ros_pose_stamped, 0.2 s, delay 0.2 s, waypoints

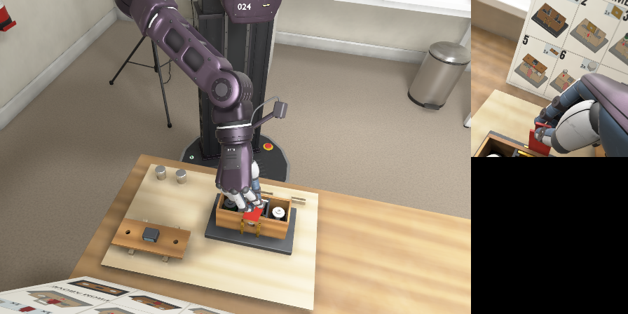R 691 -147 146, 16 36 -92, 87 -50 -4, 0, tips 13 31 104, 20 43 106, 5 45 105, -8 34 50, -18 34 46. Camera 1034 -285 649, -66 18 -73, 23 97 4
pose: {position: {x: 0.6908, y: -0.1468, z: 0.1463}, orientation: {x: -0.850, y: -0.486, z: -0.164, w: 0.120}}
gripper: {position: 0.0000}
thumb: {thumb_x: 0.0127, thumb_y: 0.0315, thumb_z: 0.1041}
index: {index_x: 0.0202, index_y: 0.0430, index_z: 0.1059}
middle: {middle_x: 0.0051, middle_y: 0.0448, middle_z: 0.1047}
ring: {ring_x: -0.0080, ring_y: 0.0344, ring_z: 0.0503}
little: {little_x: -0.0181, little_y: 0.0341, little_z: 0.0457}

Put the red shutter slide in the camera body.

pose: {position: {x: 0.6894, y: -0.1455, z: 0.1399}, orientation: {x: -0.850, y: -0.486, z: -0.164, w: 0.120}}
thumb: {thumb_x: 0.0141, thumb_y: 0.0366, thumb_z: 0.1025}
index: {index_x: 0.0198, index_y: 0.0414, index_z: 0.1055}
middle: {middle_x: 0.0050, middle_y: 0.0429, middle_z: 0.1038}
ring: {ring_x: -0.0081, ring_y: 0.0345, ring_z: 0.0510}
little: {little_x: -0.0179, little_y: 0.0341, little_z: 0.0457}
